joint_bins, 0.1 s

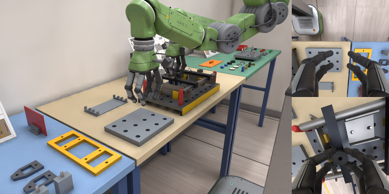R joints -50 9 48 47 132 132 -76, 402 181 998, 0 0 -100, -23 -97 0, 17, tips 19 -17 145, 18 16 145, -18 14 145, -18 -15 145. L joints 66 -11 69 56 63 -152 -94, 254 587 1047, 0 0 -100, 1 100 0, 36, tips 18 26 146, 18 -26 146, -18 -26 146, -18 26 146. Torso joints 846. Base. Camera -172 1105 1322, 58 -72 -38, -78 -63 -1

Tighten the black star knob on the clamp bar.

128 130 122 134 126 131 166 4 128 128 128 128 128 128 128 128 128 128 128 128 128 128 128 128 128 128 128 73 128 128 128 128 128 128 128 128 128 128 128 128 128 128 128 128
